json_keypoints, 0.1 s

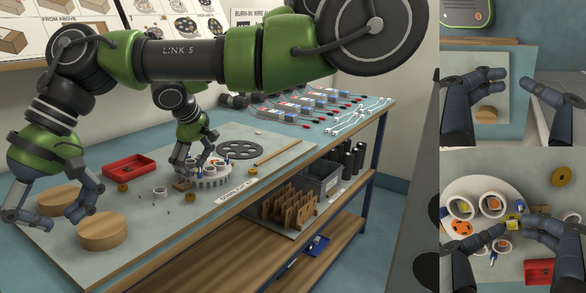R 422 34 42, -1 0 -100, 0 100 0, 21, tips 0 -19 129, 12 19 131, -12 19 131. L 313 414 134, 0 0 -100, 8 100 0, 18, tips 0 18 130, 12 -17 130, -12 -17 131. Base. Camera -129 582 425, 60 -71 -38, -76 -65 0
{"right": {"points": [423.0, 33.3, 162.0, 422.4, 13.1, 41.9, 422.4, 54.3, 42.1], "thumb": [0.0, -19.3, 128.7], "index": [11.5, 18.9, 131.0], "middle": [-11.5, 19.0, 131.0]}, "left": {"points": [312.7, 414.3, 254.2, 314.0, 433.1, 134.2, 311.1, 395.4, 134.2], "thumb": [0.0, 18.1, 129.7], "index": [11.5, -16.7, 130.4], "middle": [-11.5, -17.0, 130.8]}, "base": [0.0, 0.0, 0.000]}

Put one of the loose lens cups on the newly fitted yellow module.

{"right": {"points": [423.0, 33.9, 166.3, 422.3, 13.6, 46.3, 422.3, 55.1, 46.4], "thumb": [0.0, -20.2, 129.7], "index": [11.5, 19.7, 130.9], "middle": [-11.5, 19.8, 130.9]}, "left": {"points": [312.7, 414.1, 254.3, 314.0, 432.7, 134.3, 311.1, 395.6, 134.3], "thumb": [0.0, 18.2, 129.0], "index": [11.5, -16.8, 130.3], "middle": [-11.5, -17.1, 130.8]}, "base": [0.1, 0.1, 0.000]}
